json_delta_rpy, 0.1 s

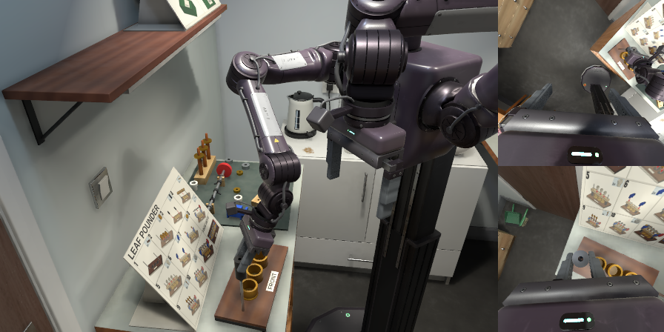R 521 19 207, 45 -7 -89, -21 -98 -3, 28. L 432 301 574, 0 0 -100, 0 -100 0, 110. Base. Camera 796 682 930, -36 -77 -52, -89 45 -4

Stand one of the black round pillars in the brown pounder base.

{"right": {"position": {"x": 0.3, "y": -0.6, "z": -4.7}, "grip": 0.23}}
